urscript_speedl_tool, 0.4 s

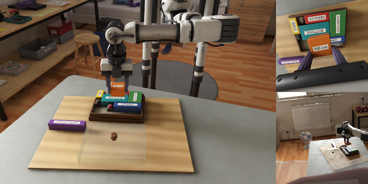R -75 477 725, -1 100 1, 100 1 4, 54. Base. Camera 613, 0 56 83, 100 -1 0

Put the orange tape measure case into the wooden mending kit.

speedl(in_tool([-0.040, -0.157, 0.057, -0.01, 0.00, 0.22]), a=5)
rq_move(155)
set_base([0.000, 0.000, 0.000])
